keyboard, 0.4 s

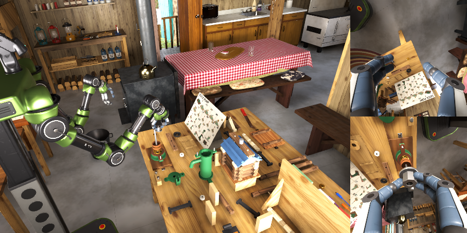R -158 860 1246, -23 94 26, -94 -15 -32, 21, tips 0 -19 144, 12 18 145, -12 20 146. L -518 816 1562, 24 96 16, 19 -21 96, 62, tips 0 40 145, 12 -39 146, -12 -39 147. Base. Camera 1190, -4 54 84, 100 7 0

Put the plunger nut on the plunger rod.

R> a25 r25 w52 i5 q9 l4 x15
